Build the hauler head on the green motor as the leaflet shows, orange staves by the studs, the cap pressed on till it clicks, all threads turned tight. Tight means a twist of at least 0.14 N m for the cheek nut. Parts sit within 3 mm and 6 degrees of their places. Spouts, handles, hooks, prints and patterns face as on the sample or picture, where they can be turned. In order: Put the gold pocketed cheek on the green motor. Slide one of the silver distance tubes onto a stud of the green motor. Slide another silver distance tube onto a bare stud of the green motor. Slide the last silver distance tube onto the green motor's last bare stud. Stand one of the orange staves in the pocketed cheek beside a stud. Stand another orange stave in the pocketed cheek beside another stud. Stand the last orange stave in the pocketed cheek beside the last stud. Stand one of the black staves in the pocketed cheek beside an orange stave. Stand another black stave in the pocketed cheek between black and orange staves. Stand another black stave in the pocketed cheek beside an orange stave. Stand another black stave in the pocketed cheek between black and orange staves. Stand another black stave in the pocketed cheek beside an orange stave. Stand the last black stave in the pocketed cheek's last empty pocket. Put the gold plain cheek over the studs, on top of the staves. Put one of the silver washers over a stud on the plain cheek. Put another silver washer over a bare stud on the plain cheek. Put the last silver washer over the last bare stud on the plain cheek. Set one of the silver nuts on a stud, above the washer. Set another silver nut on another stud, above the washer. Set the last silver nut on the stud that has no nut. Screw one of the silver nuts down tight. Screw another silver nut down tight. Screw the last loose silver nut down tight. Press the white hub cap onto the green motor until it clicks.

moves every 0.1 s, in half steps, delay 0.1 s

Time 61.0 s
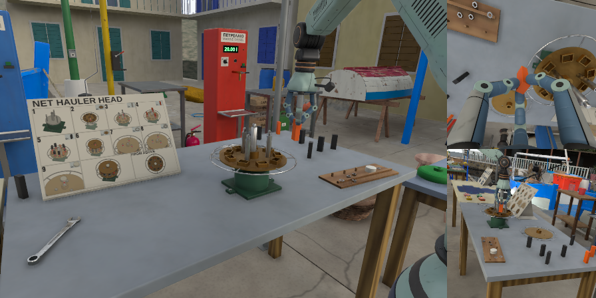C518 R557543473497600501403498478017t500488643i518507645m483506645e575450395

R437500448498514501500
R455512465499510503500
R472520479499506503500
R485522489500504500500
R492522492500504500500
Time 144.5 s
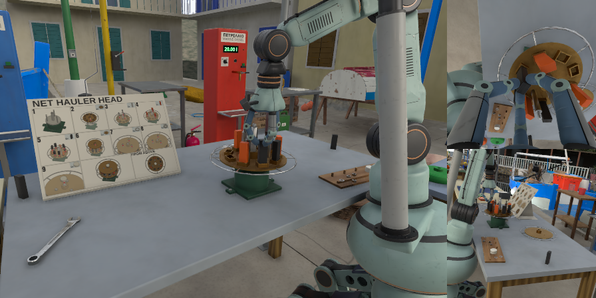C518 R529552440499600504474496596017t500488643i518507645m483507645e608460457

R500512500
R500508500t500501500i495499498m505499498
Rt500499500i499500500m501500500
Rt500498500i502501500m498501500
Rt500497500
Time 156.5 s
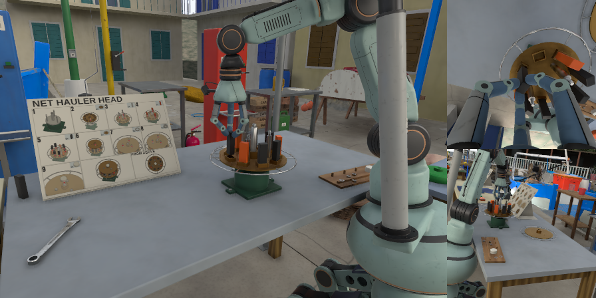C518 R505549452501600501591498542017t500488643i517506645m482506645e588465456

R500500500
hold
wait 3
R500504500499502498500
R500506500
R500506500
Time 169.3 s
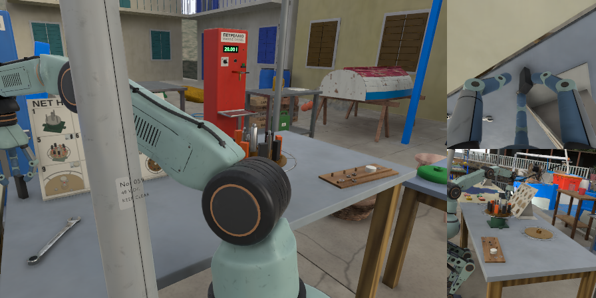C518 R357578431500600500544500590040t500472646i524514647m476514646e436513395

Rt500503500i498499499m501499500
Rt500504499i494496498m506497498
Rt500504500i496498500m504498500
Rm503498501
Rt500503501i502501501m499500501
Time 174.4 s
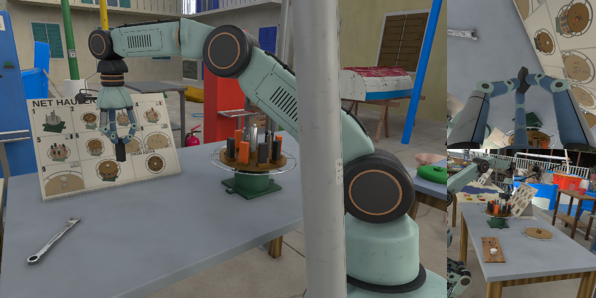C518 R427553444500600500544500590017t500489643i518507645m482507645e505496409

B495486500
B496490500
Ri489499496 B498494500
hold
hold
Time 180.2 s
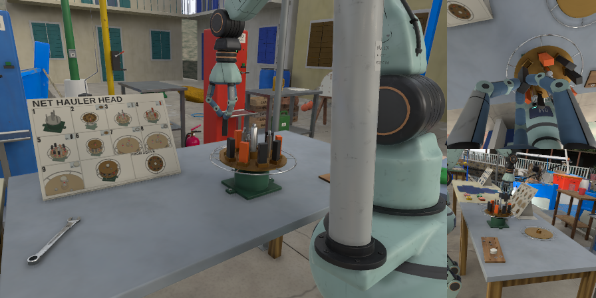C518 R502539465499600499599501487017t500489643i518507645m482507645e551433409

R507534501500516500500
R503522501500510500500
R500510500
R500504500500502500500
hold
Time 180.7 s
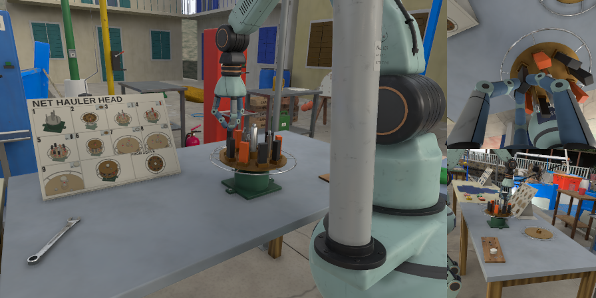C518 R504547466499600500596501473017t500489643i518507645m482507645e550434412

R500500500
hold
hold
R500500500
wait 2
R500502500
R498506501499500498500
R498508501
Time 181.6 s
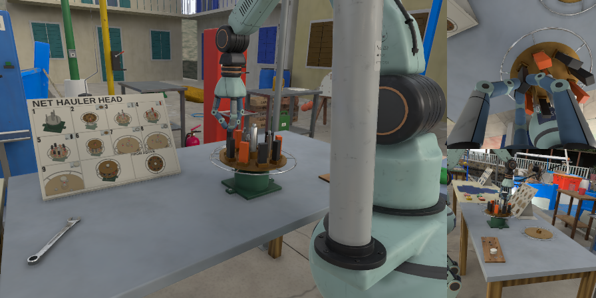C518 R504548466499600500596501473017t500489643i518507645m482507645e549434412

R496508502499500498500
R498508501
R498508501499498498500
R498510501
R498510501
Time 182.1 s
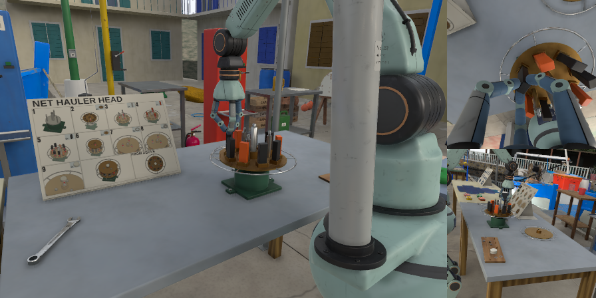C518 R504550466501600499596499474017t500489643i518507645m482507645e548436414

R500510500
R500510500
R500510500
R500510500
R502508499i494499498m506499498
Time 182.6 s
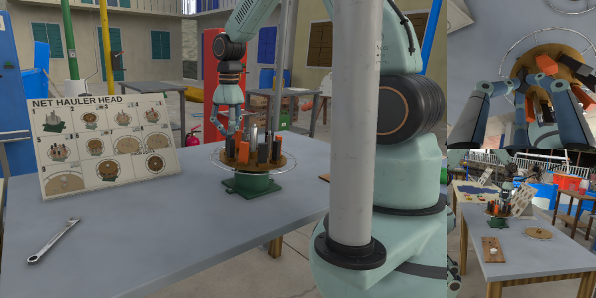C518 R503553466501600499597499474017t500489643i518507645m482507645e547437415

Rt500499500i499500500m501500500
R500500500t500498500i502501500m498501500
Rt500496500i503502500m497502500
hold
hold
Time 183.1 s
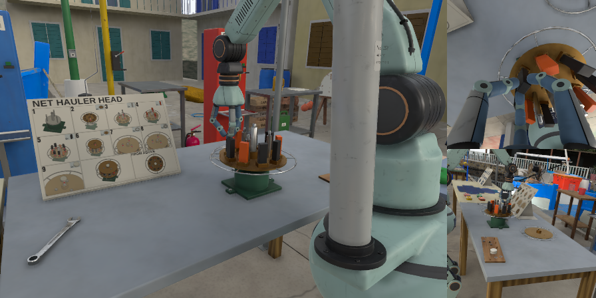C518 R504554466501600499597499474022t500486643i520508646m480508646e546437416

hold
Rm502499500
hold
hold
R500486500
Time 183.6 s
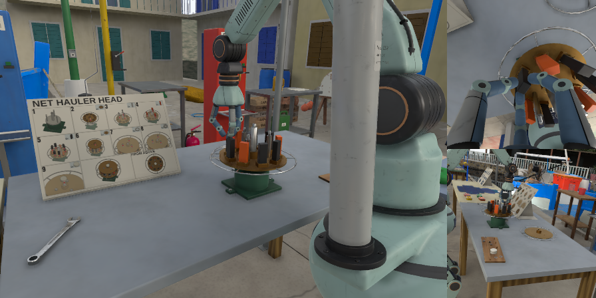C518 R504554466501600499597499474023t500485643i521509646m480508646e546437416

R500472500t500492501i506504500m495503500
R501460502500502500500t500486503i507506501m492507501
R500454506t500486503m492507501
R504456516500504500500t500490502i503504501
R508464529m497503500
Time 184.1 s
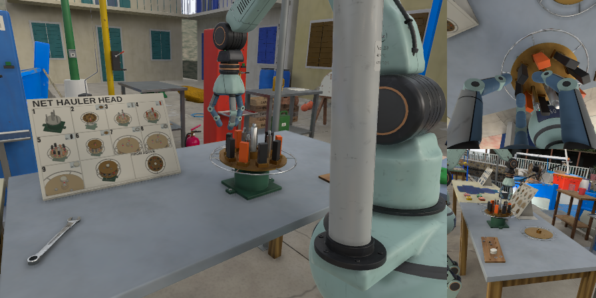C518 R504544467501600499596499473043t500471646i527514646m474514646e549435413

R514476553500506500500
R518486575500508500500i501501500
R523502590500508500500t500499500
R526514598502508499500
R527520601502508499500
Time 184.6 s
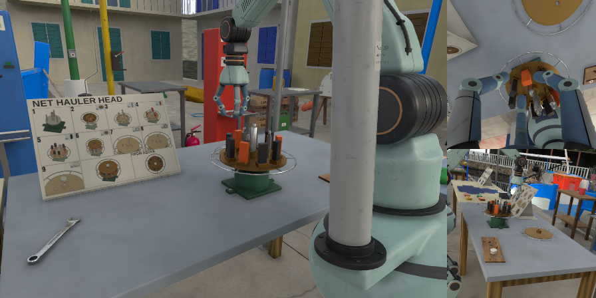C518 R508540486500600499594499466049t500468646i528516647m472516646e549438420

R528522603502508499500
R527524601502508499500
R527528601503508501500t500504500i495497500m504498500
R527536599503510501500
R524544594502508499500t500499500i501501500m500501500
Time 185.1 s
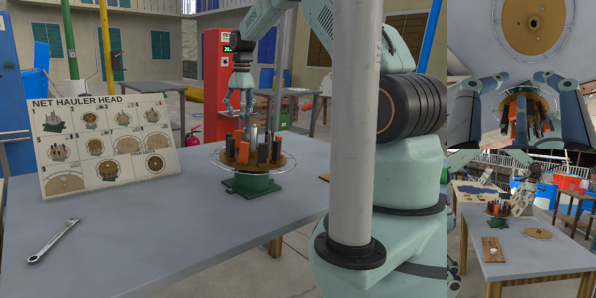C518 R516547514500600499591499459045t500469646i526515647m473515646e548453438

R522554588502508499500i503502500
R521566582503508501500
R520580568503510501500
R514588553503510501500m499500500
R507580532503506501500
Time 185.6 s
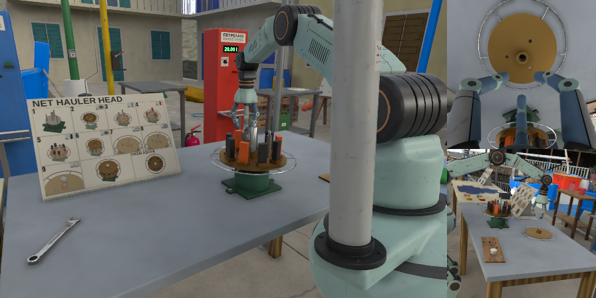C518 R521565536500600499587499451049t500467646i528516647m472517646e548477456

R503568516503504501500
R500548506502504499500
R501530502
R500514500
R500504500
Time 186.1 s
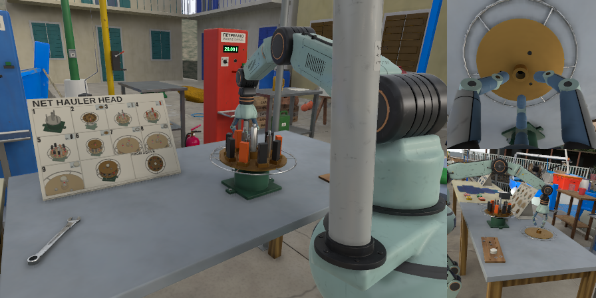C518 R522579540501600500586499448049t500467646i528516647m472516646e548489461

hold
hold
hold
R498516501
R498532501
R498542501
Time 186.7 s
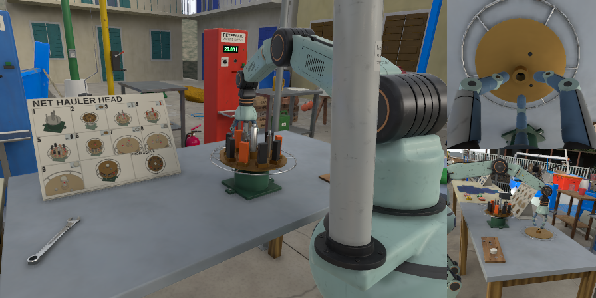C518 R522581540500600500586500448049t500467646i528516647m472516646e548490462

R498540501
R500532500
R499524498
R500512500
R500504500
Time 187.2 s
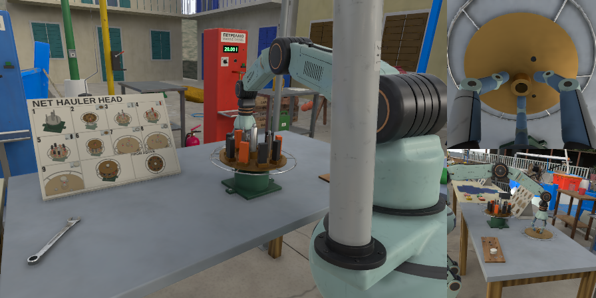C518 R522590540500600500586500448049t500467646i528516647m472516646e547496463

hold
Rt500504500i495497500m504498500
hold
Rt500504500m504498500
Rt500504500i495497499m504498500
Rt500504500i495497499m504498500
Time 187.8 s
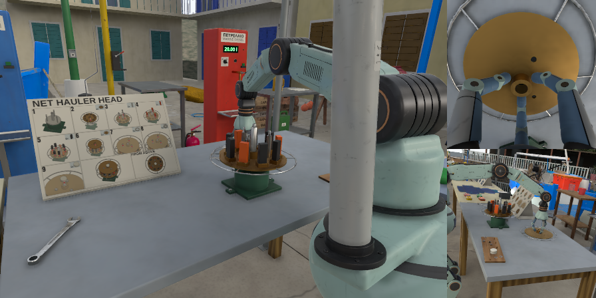C518 R522590540500600500586500448041t500471646i524514647m475515646e547496463

Rt500504500i495497500m504498500
Rt500504500i496498500m504498500
Rt500504500i501500500m499500500
Rt500501500i498499499m501499499
R500502500t500509496i486492493m514492494
Rt500519490i474485484m526485485
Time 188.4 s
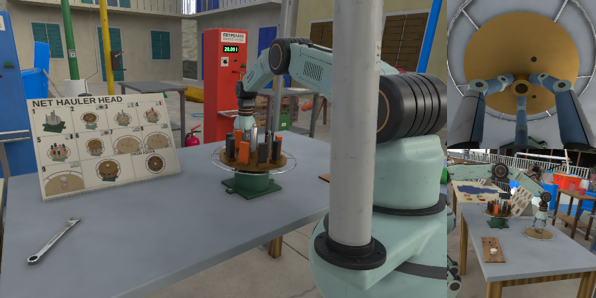C518 R522590540500600500586500448032t500476647i520512647m478513646e547496463

Rt500525486i468481477m532481478
Rm531483479
Ri469482478
Rm531484480
Rt500523488
hold
R500496500
R500486500
R500470500
R500444500501494502500
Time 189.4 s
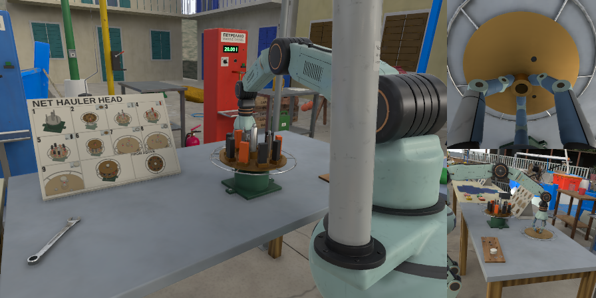C518 R522590540501600500586499448028t500478645i519511646m480511646e547496463

R499420498501488502500
R500394494500480500500
R500382489500474500500
R500380480500472500500m531485479
R501388471500474500500
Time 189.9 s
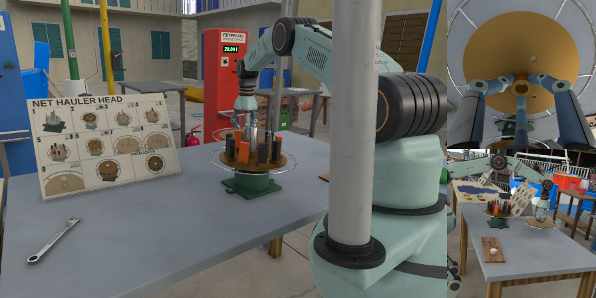C518 R522567538500600500593500463028t500478645i519510646m481511646e548483459

R501394461500474500500
R500398452500472500500
R500408439499474498500
R501416426499474498500
R501428415498474501500
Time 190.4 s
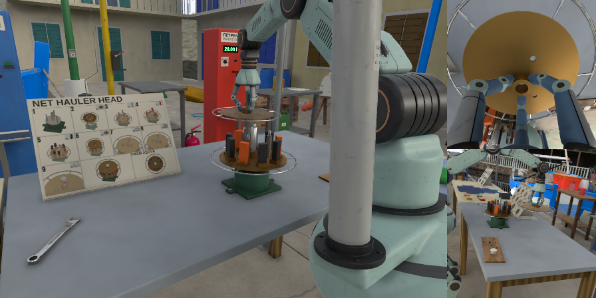C518 R522542525501600501599499488028t500478645i519510646m481511646e550461447

R500440407498474501500
R500456402500472500500
R500466398500472500500
R502474395497474499500
R502476395497474499500i467483478
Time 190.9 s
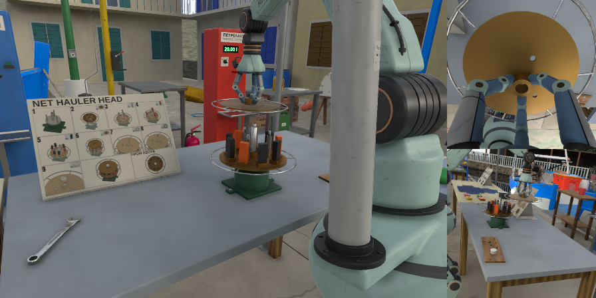C518 R522531499500600501599500514028t500478645i519510646m481512646e554440426

R501478393497474499500
R502478397500474500500
R500484398500474500500
R500494407497476499500
R501506430497482499500
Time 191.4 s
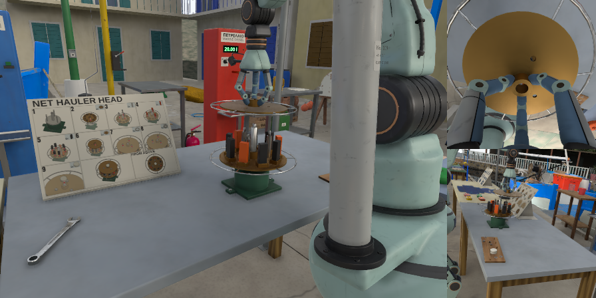C518 R523528470501600501592499538028t500479645i519511646m481512646e560428404

R501514456498486501500
R501518476498490501500
R499518487500494500500
R500512494500494500500
R501506497
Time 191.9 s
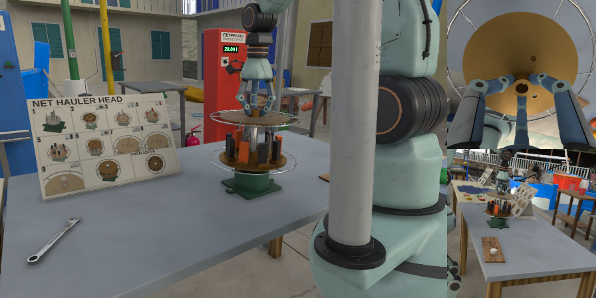C518 R523535461501600501588499548028t500479645i519511646m481512646e563427398

R502500499
R500496500i467483477m531485480
hold
hold
R500490500500498500500
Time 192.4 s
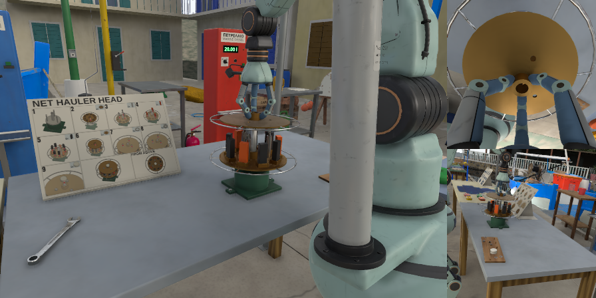C518 R523537461501600501587499549028t500479645i519511646m481512646e562427399

hold
R500492500500500500500
hold
hold
R501490497i466483476m531485479
hold
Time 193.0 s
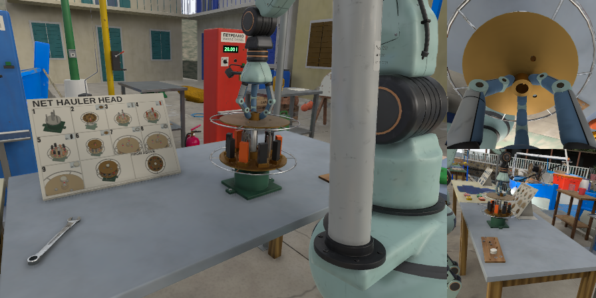C518 R523537461501600500587499550028t500479645i519511646m481512646e562427400

R501494497
R499500498502502499500
R499502498
R501500497502502499500
R501500497502502499500
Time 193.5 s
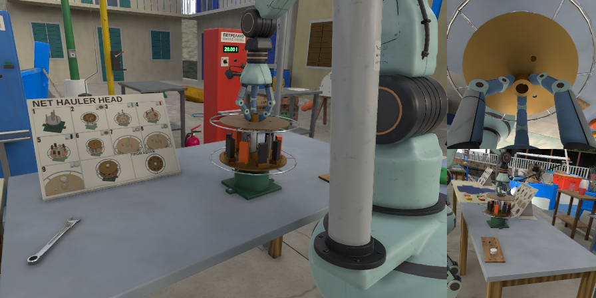C518 R523538461501600501587499549028t500479645i519511646m481512646e561427400

R501500497502502499500
R501502497502504499500
R501502497
R502500499
R500500500
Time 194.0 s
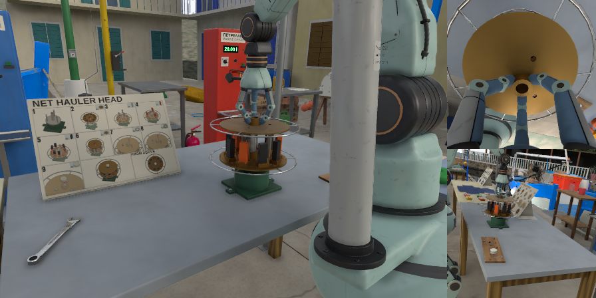C518 R523541460502600503588497547028t500479645i519511646m481512646e561427400

R500502500
R502502499
R502500499
R499500498
R499500498t501522489i465483475
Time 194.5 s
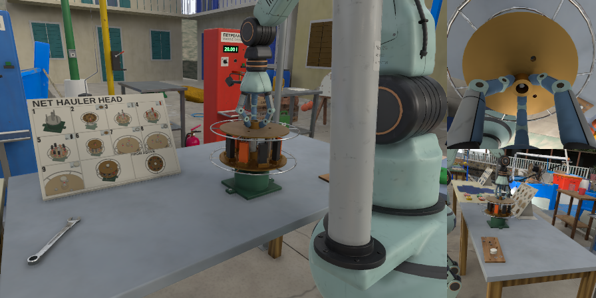C518 R523543460502600503588497547028t500479645i519511646m481512646e560428402

R500502500
R502502499
R502502499
R500500500
R500500500
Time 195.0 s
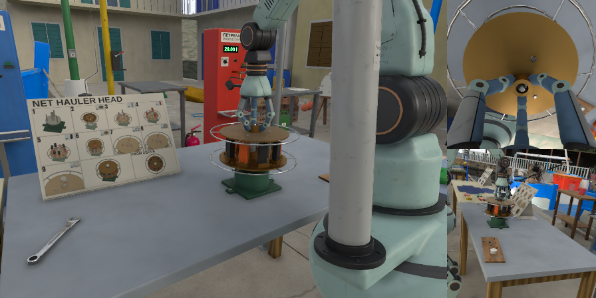C518 R523546460502600503588497547028t500479646i519511646m481512646e559429403

R500500500
R500500500
hold
hold
hold
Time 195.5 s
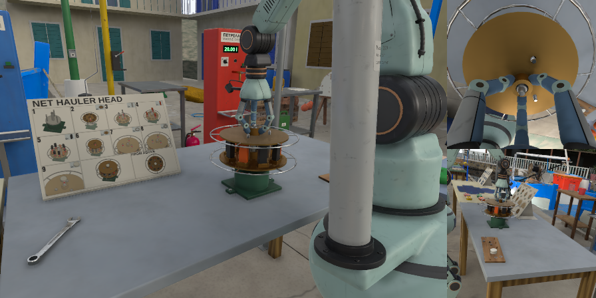C518 R523548461502600503588497547028t500479646i519511646m481512646e558429404

R500502500t500511495i480490490m517492492
Rt500500501i499500500m501500500
Rt500498500i502501500m498501500
Rt500496500i503502500m497502500
Rt500492500i507504500m494503500
Rt500491500i508504500m493503500
